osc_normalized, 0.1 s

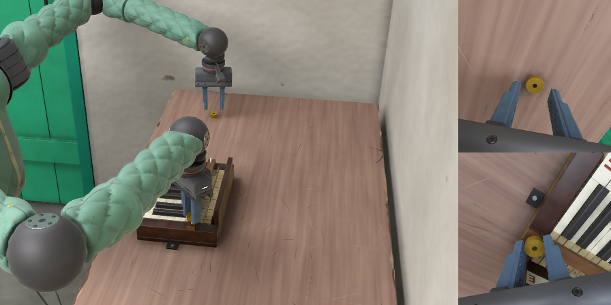R 646 -65 81, 1 0 -100, -69 72 -1, 24. L 602 544 43, 0 1 -100, -99 -16 0, 37. Base. Camera 892 -1284 1024, -11 84 -53, 99 13 1

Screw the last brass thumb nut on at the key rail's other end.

[0.000, 0.002, -0.013, 0.011, 0.004, 0.000, 0.71, 0.001, -0.001, -0.014, 0.000, 0.000, 0.000, 0.32, 0.000, 0.000, 0.000]
